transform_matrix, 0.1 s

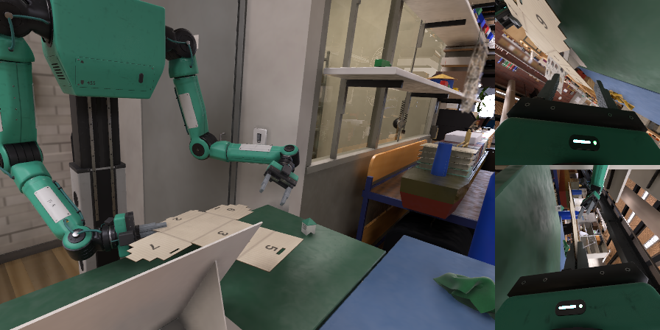R 397 13 103, 38 92 10, -18 -3 98, 1. L 525 343 172, 34 -81 -48, 68 56 -47, 70. Base. Camera 1081 -341 488, -69 69 -24, 69 72 7
right matrix: -0.907 -0.180 0.380 0.397 0.391 -0.032 0.920 0.013 -0.153 0.983 0.100 0.103; gripper: 0.001
left matrix: -0.651 0.678 0.340 0.525 0.162 0.562 -0.811 0.343 -0.741 -0.473 -0.476 0.172; gripper: 0.070
base: 0.000 0.000 0.000

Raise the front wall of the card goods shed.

right matrix: -0.899 -0.230 0.373 0.387 0.392 -0.042 0.919 0.010 -0.195 0.972 0.128 0.109; gripper: 0.000
left matrix: -0.702 0.608 0.370 0.541 0.031 0.546 -0.838 0.337 -0.711 -0.577 -0.402 0.177
